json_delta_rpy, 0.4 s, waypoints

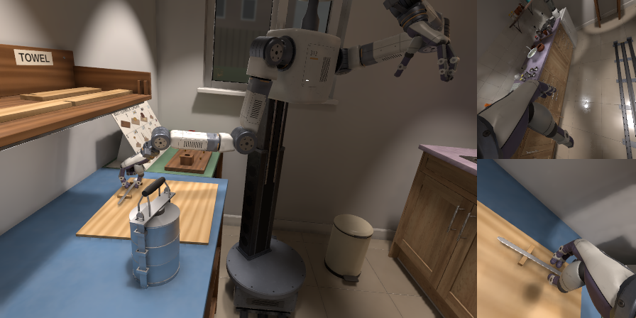R -113 -675 32, -2 -2 -100, -56 -83 3, 20, tips 15 29 124, 24 64 125, 6 64 125, -10 40 63, -22 39 59. L 519 -47 517, 0 0 -100, -100 0 0, 96, tips 15 12 123, 21 -106 124, 4 -106 125, -13 -107 122, -28 -104 102. Base. Camera 852 -880 495, -76 55 -34, 56 82 8

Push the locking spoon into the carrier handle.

{"right": {"position": {"x": -15.7, "y": 12.5, "z": 0.0}, "thumb": {"thumb_x": 0.0, "thumb_y": -0.7, "thumb_z": 0.0}, "index": {"index_x": 0.0, "index_y": 0.4, "index_z": 0.0}, "middle": {"middle_x": 0.0, "middle_y": 0.1, "middle_z": 0.0}, "ring": {"ring_x": 0.0, "ring_y": 0.0, "ring_z": 2.4}, "little": {"little_x": 0.1, "little_y": -0.2, "little_z": -0.2}}, "left": {"position": {"x": -0.3, "y": 0.3, "z": 0.2}}, "base": {"forward": 0.0, "left": 0.1, "turn_left": 0.0}}
